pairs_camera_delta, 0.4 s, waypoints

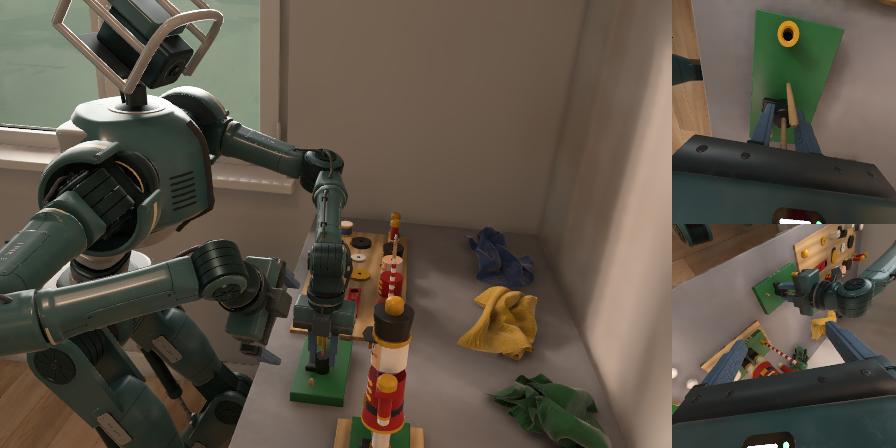R -82 147 933, 29 43 85, 21 -90 38, 110. L -25 254 1174, -5 91 42, 99 11 -13, 27. Base. Camera 1501, 5 -91 -41

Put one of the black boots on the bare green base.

R: position x=+0 y=+0 z=-1 rotation rx=-0.7 ry=-0.3 rz=+0.0 | L: position x=+0 y=-1 z=-1 rotation rx=-0.5 ry=-0.5 rz=-0.3 grip=+12 | base forward=+1 left=+0 turn_left=+0.0
